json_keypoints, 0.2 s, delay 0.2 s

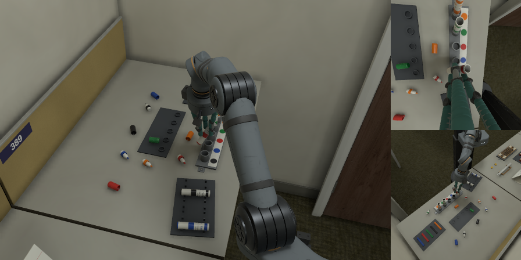R 601 -369 866, 5 -22 -97, -39 -90 19, 25. Base. Camera 71 421 1705, 44 -61 -66, -79 -61 3
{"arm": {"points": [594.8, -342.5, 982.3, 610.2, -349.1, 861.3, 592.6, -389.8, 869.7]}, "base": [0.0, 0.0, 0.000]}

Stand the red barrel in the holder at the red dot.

{"arm": {"points": [635.7, -350.1, 961.8, 626.3, -403.8, 852.9, 617.4, -436.0, 877.5]}, "base": [0.1, 0.0, 0.000]}
